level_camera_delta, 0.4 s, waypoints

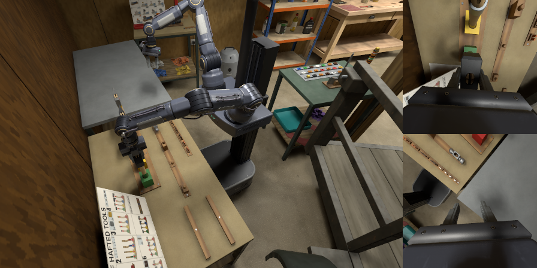R -327 666 1211, -6 98 -17, -95 0 31, 49. L -313 785 548, 0 100 0, 89 0 45, 38. Base. Camera 1746, 0 74 67, 100 1 0

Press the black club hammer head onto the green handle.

R500499499 L500498499500500500490 B500500500
